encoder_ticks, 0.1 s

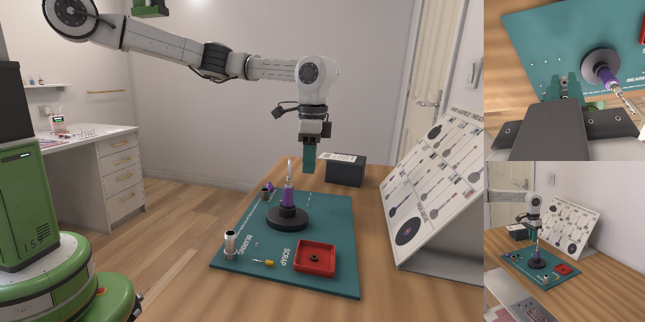R joints -45 74 87 64 -74 -85 -19, 911 93 121, 1 0 -100, 0 -100 0, 15. Torso joints 482. Base. Camera 965 -584 340, -31 90 -29, 95 32 0
1536,2887,3035,2772,1208,1077,1832,15,482,0,0,2048

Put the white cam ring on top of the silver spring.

1533,2925,3015,2835,1181,1025,1781,11,481,0,0,2048
